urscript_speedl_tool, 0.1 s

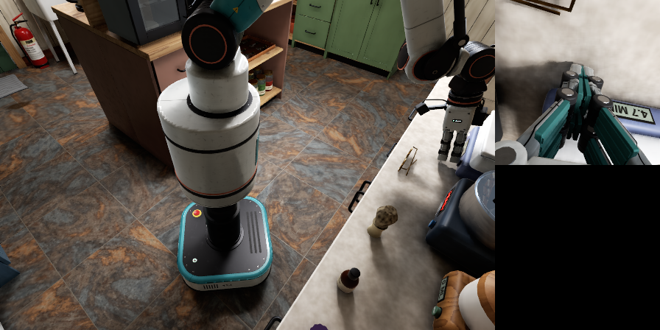R 558 504 497, 25 95 -20, 62 0 78, 0. Camera 539, 1 74 67, 100 -1 0

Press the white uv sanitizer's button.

speedl(in_tool([0.000, 0.000, 0.000, 0.00, 0.00, 0.00]), a=5)
rq_move(255)
